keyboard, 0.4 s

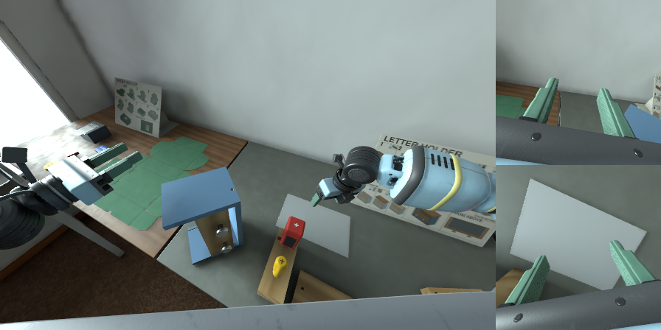R 270 488 319, -3 99 16, 98 0 18, 80. L -284 254 299, 53 0 85, 85 -1 -53, 52. Base. Head -3 45. Camera 1376, 0 70 71, 100 0 0

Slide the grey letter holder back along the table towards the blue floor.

R> d29 f49 s25 i1 e2 j1
